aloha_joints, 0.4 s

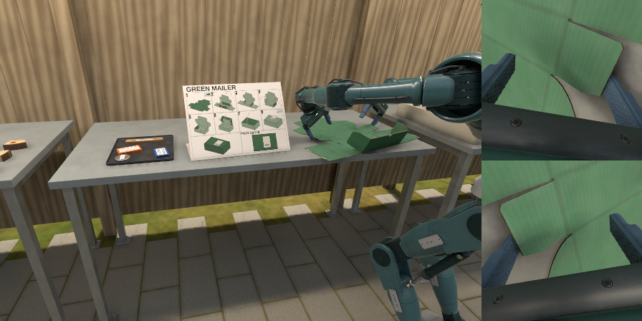R joints 78 33 -91 57 121 -66 14, 595 -162 49, 2 58 -82, 1 82 58, 104. L joints 78 31 -91 53 121 -68 11, 597 155 48, -1 -58 -82, 1 82 -58, 101. Torso joints 341. Base. Camera -339 1105 475, 79 -44 -42, -48 -87 1
[1.368, 0.535, -1.589, 0.923, 2.119, -1.190, 0.197, 0.92, 1.368, 0.583, -1.591, 0.991, 2.108, -1.146, 0.243, 0.95, 0.341, 0.000, 0.000, 0.000]

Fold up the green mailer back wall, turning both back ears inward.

[1.361, 0.531, -1.566, 0.932, 2.137, -1.187, 0.202, 0.61, 1.358, 0.583, -1.565, 1.005, 2.127, -1.134, 0.241, 0.62, 0.340, 0.000, 0.000, 0.000]
